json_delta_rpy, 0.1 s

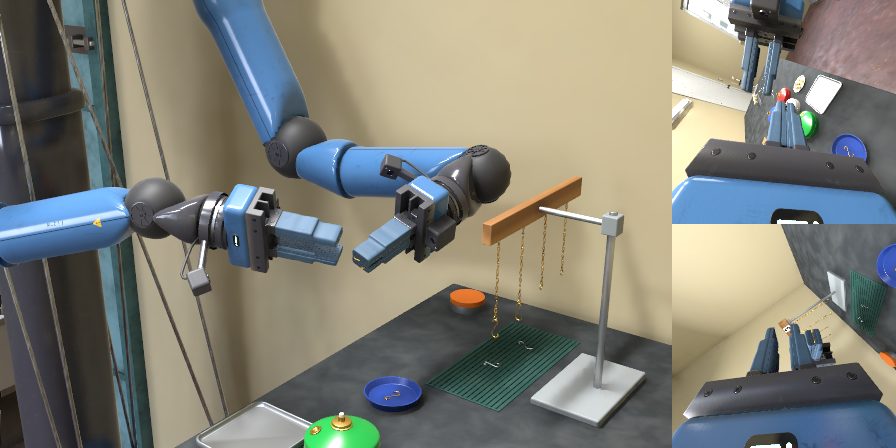R 503 -54 218, 93 33 -13, -24 33 -91, 20. L 518 2 186, -23 -94 -27, -25 32 -91, 1. Camera 1055 -815 578, -55 77 -34, 82 58 -2

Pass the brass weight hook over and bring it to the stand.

{"right": {"position": {"x": -1.2, "y": 4.1, "z": -11.2}, "rotation": {"roll": -0.1, "pitch": -0.1, "yaw": 0.4}}, "left": {"grip": 0.05}}
